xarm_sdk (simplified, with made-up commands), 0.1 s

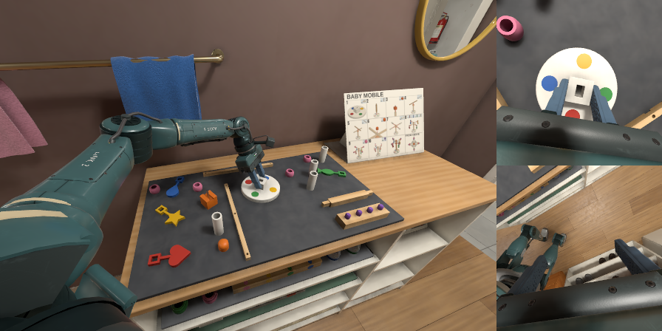R 400 -287 1199, 7 4 -100, 50 -86 -1, 110. L 579 244 888, 2 -42 -91, -100 -4 0, 36. Base. Head 28 36. Camera 107 41 1325, 72 38 -58, 47 -88 0
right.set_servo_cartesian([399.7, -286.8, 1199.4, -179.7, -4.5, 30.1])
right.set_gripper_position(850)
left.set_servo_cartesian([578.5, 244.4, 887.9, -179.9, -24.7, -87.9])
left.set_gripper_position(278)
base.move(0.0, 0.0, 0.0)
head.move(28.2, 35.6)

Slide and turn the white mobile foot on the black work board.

right.set_servo_cartesian([399.1, -286.8, 1199.7, -179.7, -4.6, 30.1])
left.set_servo_cartesian([577.7, 244.0, 893.9, -180.3, -24.9, -87.6])
left.set_gripper_position(0)
base.move(-0.1, -0.2, 0.0)
head.move(28.0, 35.6)
